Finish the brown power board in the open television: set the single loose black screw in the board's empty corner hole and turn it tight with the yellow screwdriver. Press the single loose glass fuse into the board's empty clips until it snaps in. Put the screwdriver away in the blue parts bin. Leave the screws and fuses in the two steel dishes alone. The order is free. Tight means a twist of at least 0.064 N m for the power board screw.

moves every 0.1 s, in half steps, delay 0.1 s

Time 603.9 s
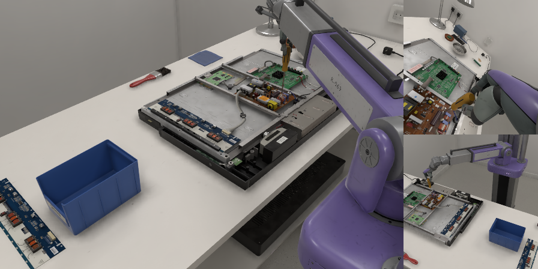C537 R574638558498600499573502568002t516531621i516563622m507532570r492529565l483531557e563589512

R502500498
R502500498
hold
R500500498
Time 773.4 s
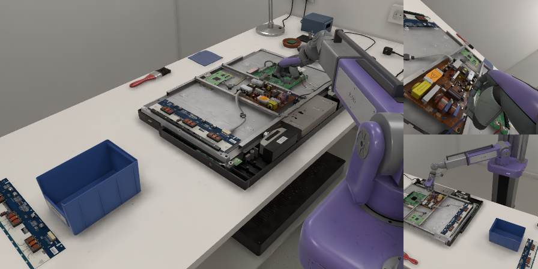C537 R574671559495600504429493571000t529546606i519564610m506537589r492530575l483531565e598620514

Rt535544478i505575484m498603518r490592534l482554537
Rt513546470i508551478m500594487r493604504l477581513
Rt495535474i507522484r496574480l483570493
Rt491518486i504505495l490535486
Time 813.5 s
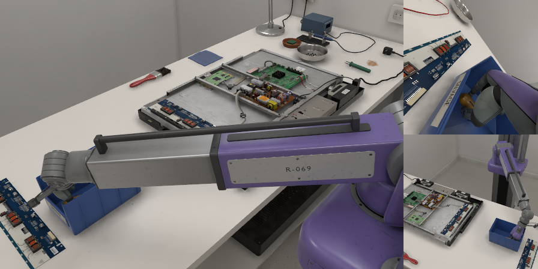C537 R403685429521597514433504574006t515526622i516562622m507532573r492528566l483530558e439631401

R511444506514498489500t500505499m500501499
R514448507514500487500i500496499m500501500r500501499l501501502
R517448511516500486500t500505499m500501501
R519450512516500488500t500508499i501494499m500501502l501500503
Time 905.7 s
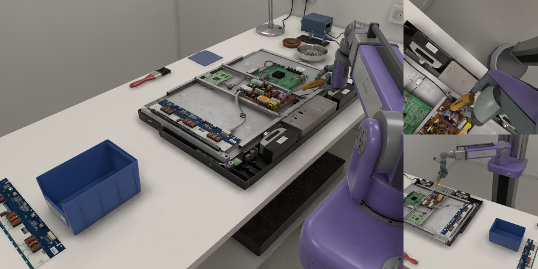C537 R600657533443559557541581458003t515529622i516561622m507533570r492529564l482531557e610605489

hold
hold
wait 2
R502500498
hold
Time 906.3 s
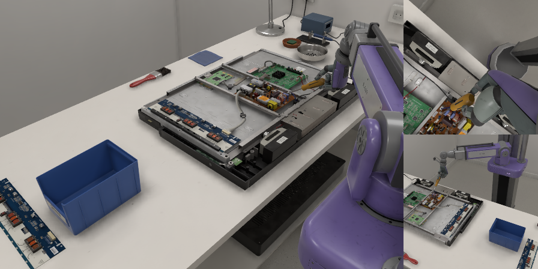C537 R600658533443559557541581458003t515529622i516561622m507533570r492529564l482531557e610605489

hold
hold
hold
hold
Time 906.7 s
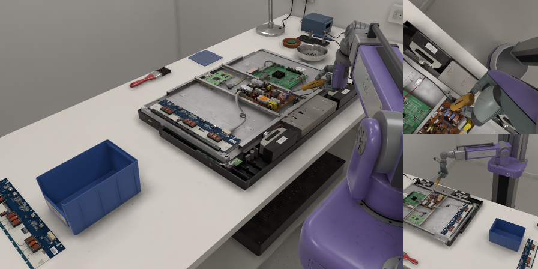C537 R600658533443559557541581458003t515529622i516561622m507533570r492529564l482531557e610605489

hold
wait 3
R498498498
hold
hold
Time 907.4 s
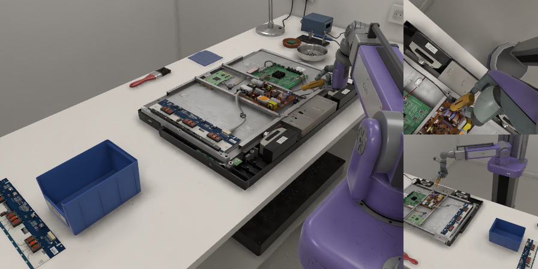C537 R600658533443559557541581458003t515529622i516561622m507533570r492529564l482531557e610605489

hold
hold
R498498500
hold
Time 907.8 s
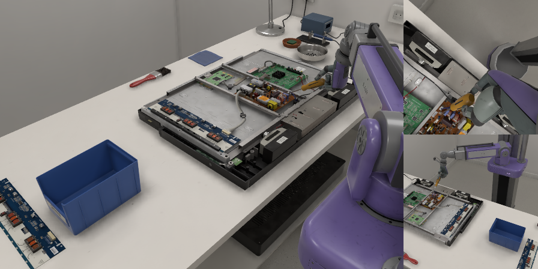C537 R600658533443559557541581458003t515529622i516561622m507533570r492529564l482531557e610605489

hold
Rt505532485
R498498500
hold
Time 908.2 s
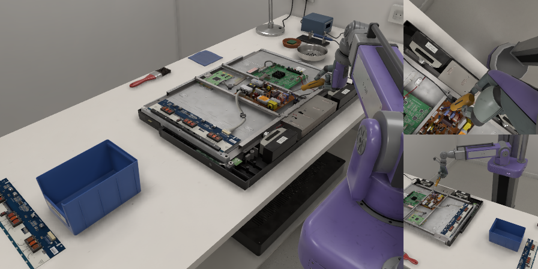C537 R600658533443559557541581458003t516529622i516561622m507533570r492529564l482531557e610605489

hold
R500498500
hold
hold
R500500500
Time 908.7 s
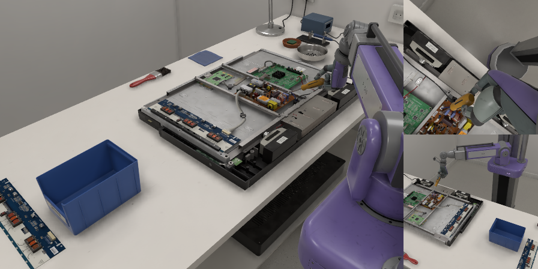C537 R600657534443559557541581458003t516529622i516561622m507533570r492529564l482531557e610605489

R502500502
hold
hold
hold
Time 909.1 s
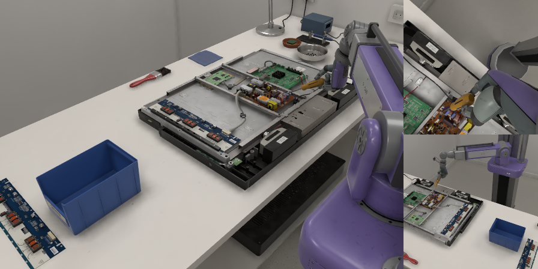C537 R600658534443559557541581458003t516529622i516561622m507533570r492529564l482531557e610605489

hold
R500498500
hold
hold
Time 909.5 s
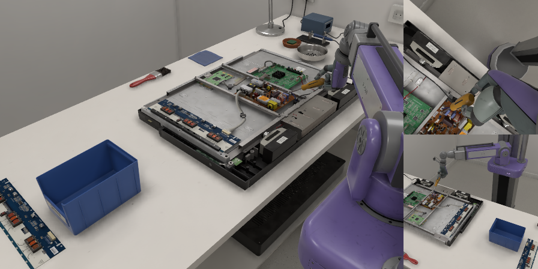C537 R600658534443559557541581458003t516529622i516561622m507533570r492529564l482531557e610605490

Rt503532485
hold
hold
hold
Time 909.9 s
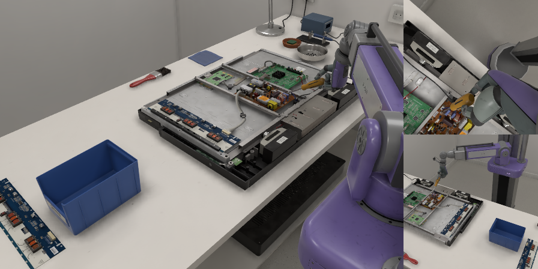C537 R600658534443559557541581458003t516529622i516561622m507533570r492529564l482531557e610605490

hold
R500498498
R502498498
R502498498
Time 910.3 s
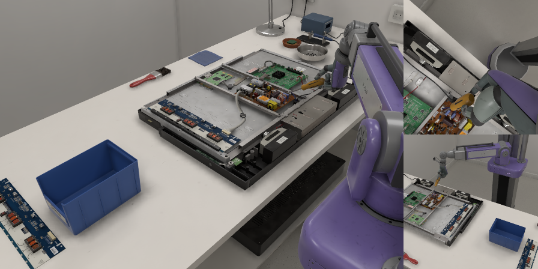C537 R600658534443559557541581458003t516529622i516561622m507533570r492529564l482531557e610605489

R502498498
hold
R502498498
hold
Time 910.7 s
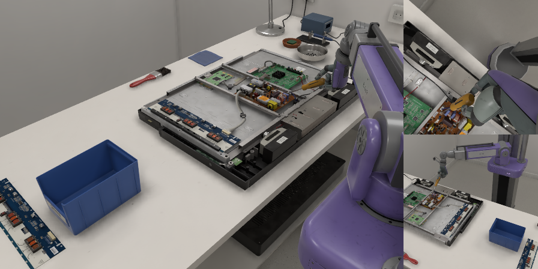C537 R600658534443559557541581458003t516529622i516561622m507533570r492529564l482531557e611605489

R499498496
hold
hold
R498498498
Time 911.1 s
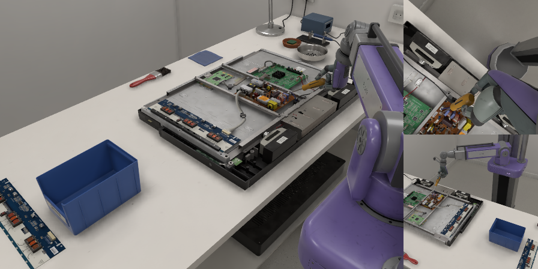C537 R600657533443559557541581458003t516529622i516561622m507533570r492529564l482531557e611605489

hold
hold
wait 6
R498500500
Rt502532485
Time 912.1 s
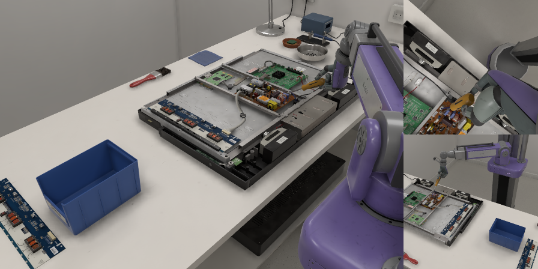C537 R600658533443559557541581458003t516529622i516561622m507533570r492529564l482531557e610605489

hold
hold
R498498500
hold
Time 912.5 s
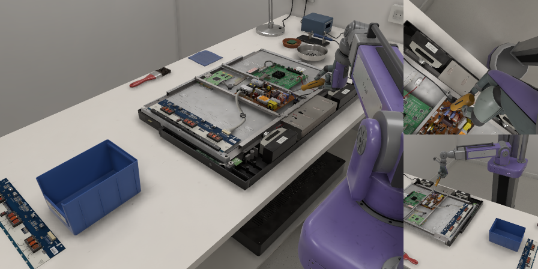C537 R600658533443559557541581458003t514529621i516561622m507533570r492529564l482531557e610605489

R498498500
R498498500
R496498501
hold
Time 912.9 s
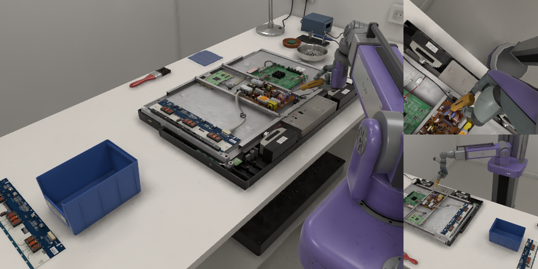C537 R599658534443559557541581458003t514529621i516561622m507533570r492529564l482531557e610605489

R498498502
R498498502
hold
R498500500
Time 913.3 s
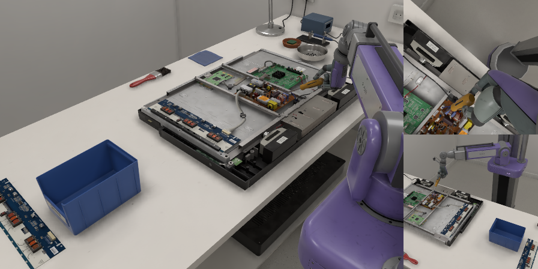C537 R599657534443559557541581458003t514529621i516561622m507533570r492529564l482531557e609605490

hold
hold
Rt506532485
hold
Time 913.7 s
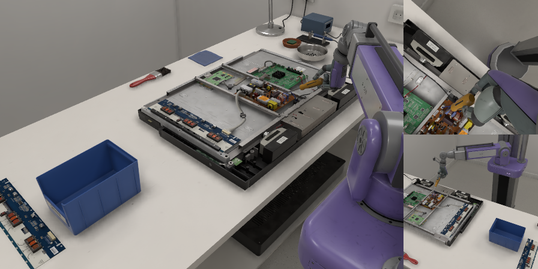C537 R599658534443559557541581458003t514529621i516561622m507533570r492529564l482531557e609605490

hold
R496492501497500497500
R491488506496500493500
R488484509494500491500
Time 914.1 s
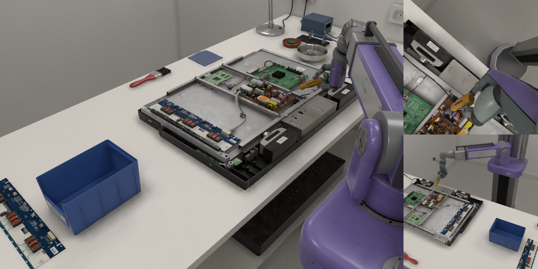C537 R598656535445561556543579457003t515529622i516561622m507533570r492529564l482531557e608604491

R486482509490500492500
R483480514490500490500
R483478516489500488500
R481480516487502486500
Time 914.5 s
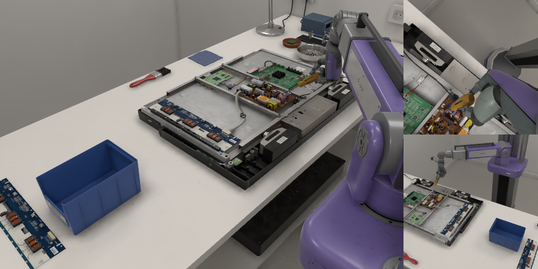C537 R595652538450571551550571450003t515529622i516561622m507533570r492529564l482531557e602599497

R481482516489502488500
R488490511494500493500
R495496505
hold
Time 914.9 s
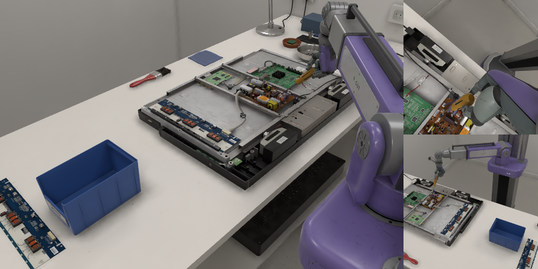C537 R593650539454575548553566447003t515529622i516561622m507533570r492529564l482531557e598596502

R500502502
R500502502
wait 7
R500500500
R500498498
R501496496
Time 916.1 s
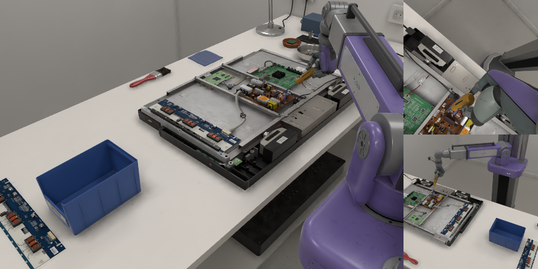C537 R594650540454575548553566447003t515529622i516561622m507533570r492529564l482531557e598596502

R501494494
R505492493
R507492492
R507494494
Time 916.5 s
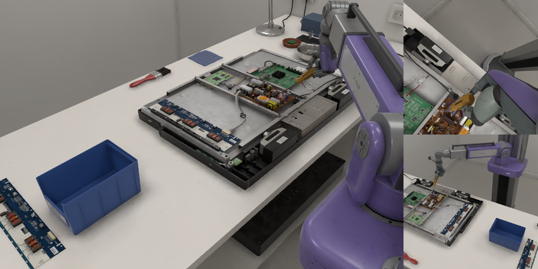C537 R594649539454575548553567447003t515529622i516561622m507533570r492529564l482531557e598595501

R507496494
R507498494
R507498496
R503500497
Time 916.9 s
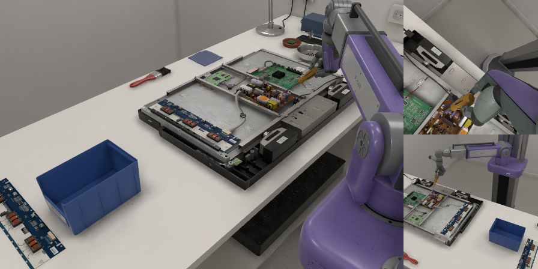C537 R596649538454575548553567447003t515529622i516561622m507533570r492529564l482531557e600594500

hold
R500500498
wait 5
R500498500
R498496502
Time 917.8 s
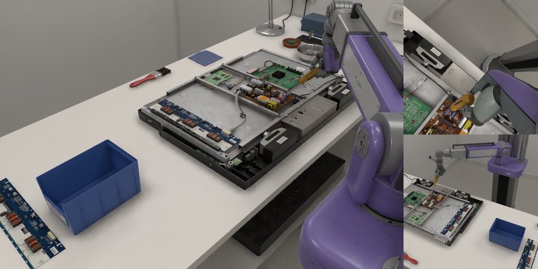C537 R596649538454575548553567447003t515529622i516561622m507533570r492529564l482531557e600595500

R497494503
R495494503
R495496505
R495498507
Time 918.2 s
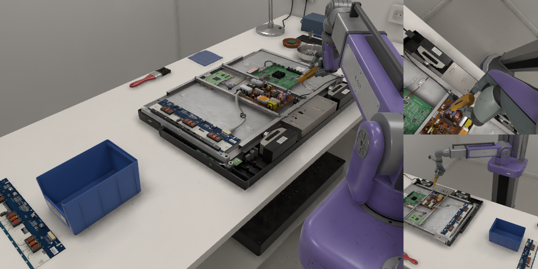C537 R595648539454575548553567447003t515529622i516561622m507533570r492529564l482531557e599594501

R495500505
R497500505
R498502502
R498502500
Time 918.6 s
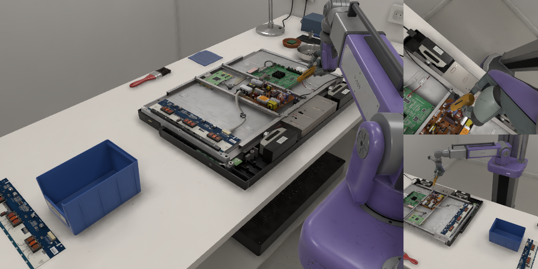C537 R594649540454575548553567447003t515529622i516561622m507533570r492529564l482531557e599594503

R500502500
R500502500
hold
hold
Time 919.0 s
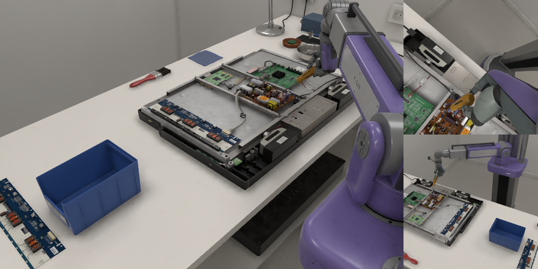C537 R594649540454575548553567447003t515529622i516561622m507533570r492529564l482531557e598595503

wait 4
R500500498
R500502498
R502504498
R502504498
R499502496
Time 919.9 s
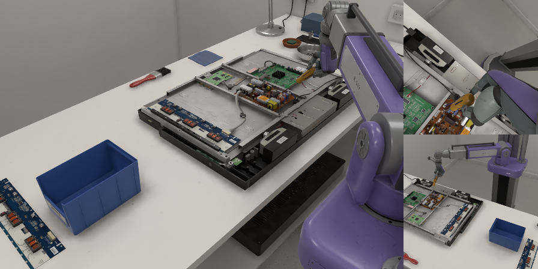C537 R594650540454575548553567447003t515529622i516561622m507533570r492529564l482531557e599596503

hold
R499498496
hold
R499498496
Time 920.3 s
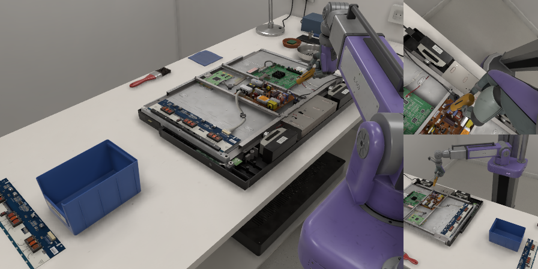C537 R594651539454575548553567447003t515529622i516561622m507533570r492529564l482531557e598596502

R499498496
R499498496
hold
hold
R500498498
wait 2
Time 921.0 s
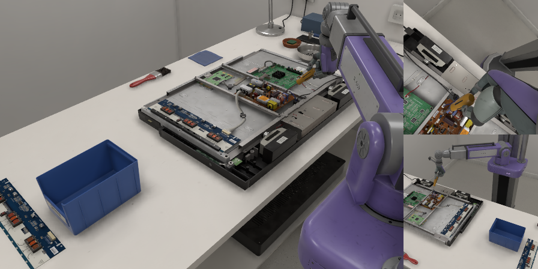C537 R594650539454575548553567447003t515529622i516561622m507533570r492529564l482531557e598596502

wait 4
R502500498
R501500496
R503498495
hold
R501498496
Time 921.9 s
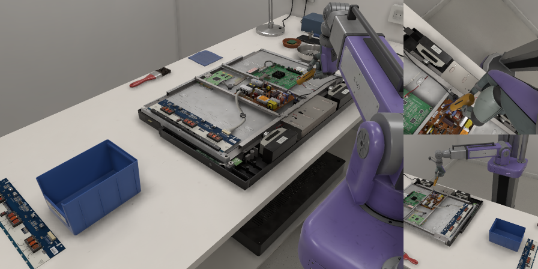C537 R594651538454575548553567447003t515529622i516561622m507533570r492529564l482531557e599596501

R501498496
R503498495
hold
R501500496
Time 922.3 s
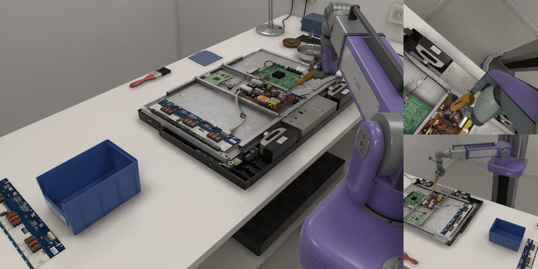C537 R595650538454575548553567447003t515529622i516561622m507533570r492529564l482531557e599596500

hold
hold
hold
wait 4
R502494500
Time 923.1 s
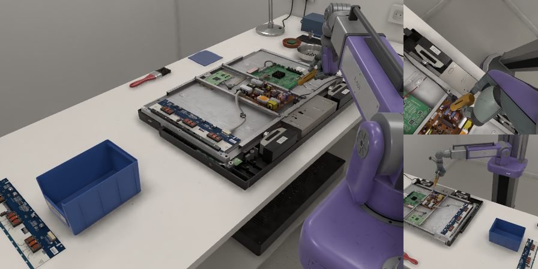C537 R595651537454575548553567447003t515529622i516561622m507533570r492529564l482531557e599596500

R502492502
R500490502
R497488503
R495488503
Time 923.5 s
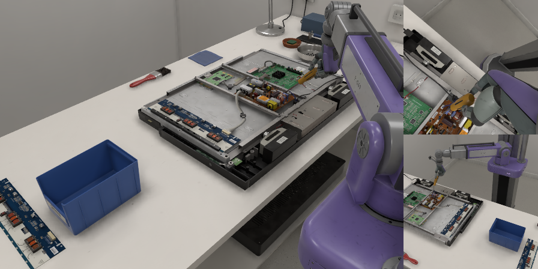C537 R595649538454575548553567447003t515529622i516561622m507533570r492529564l482531557e599595501

R493490506
R491494506
R489498504
R488498501
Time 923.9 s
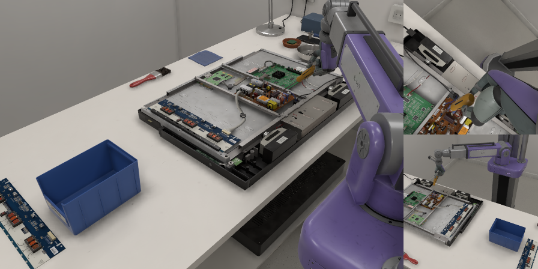C537 R593648539454575548553567447003t515529622i516561622m507533570r492529564l482531557e597594502

R489500496
R491502496
R495502495
R497502497
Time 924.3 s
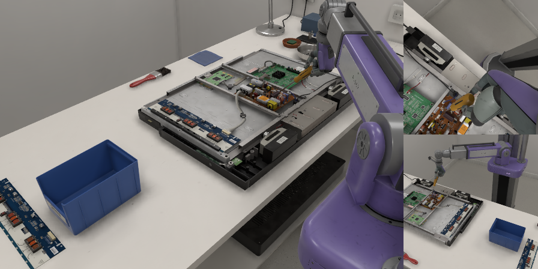C537 R591649539454575548553567447003t515529622i516561622m507533570r492529564l482531557e596594502

R500502498
hold
hold
R500500498
hold
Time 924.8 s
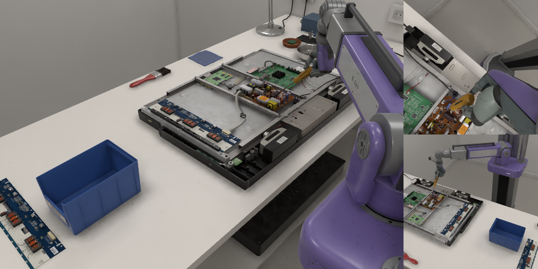C537 R591649539454575548553567447003t515529622i516561622m507533570r492529564l482531557e596595501

hold
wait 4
R500500500
R500502500
hold
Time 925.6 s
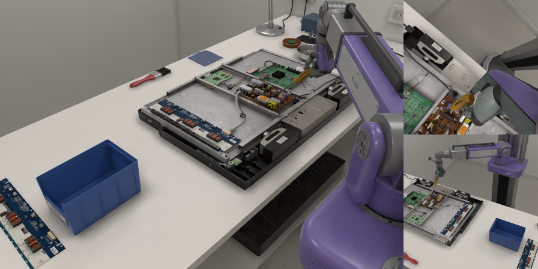C537 R591650539454575548553567447003t515529622i516561622m507533570r492529564l482531557e596595502

R500502498
hold
R502502500
hold
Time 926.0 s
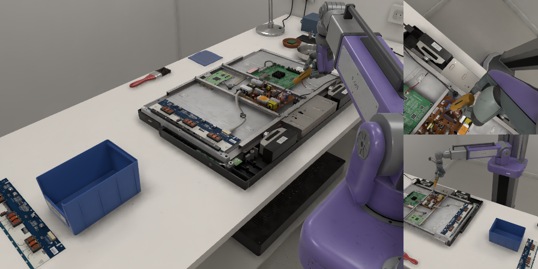C537 R591650539454575548553567447003t515529622i516561622m507533570r492529564l482531557e596596502

R502500502
R502498502
hold
R502498500
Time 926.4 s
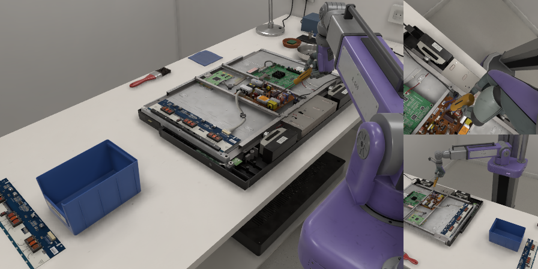C537 R591650539454575548553567447003t515529622i516561622m507533570r492529564l482531557e596596502

R502498502
R502498502
R502498502
hold
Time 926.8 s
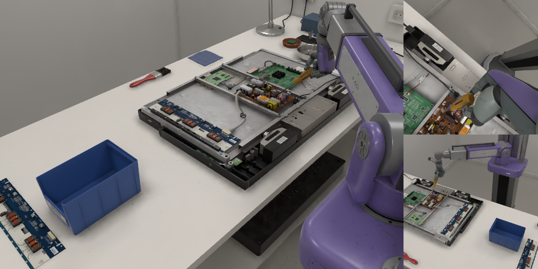C537 R592650540454575548553567447003t515529622i516561622m507533570r492529564l482531557e597596503

R504500501
hold
R502498502
R502498502
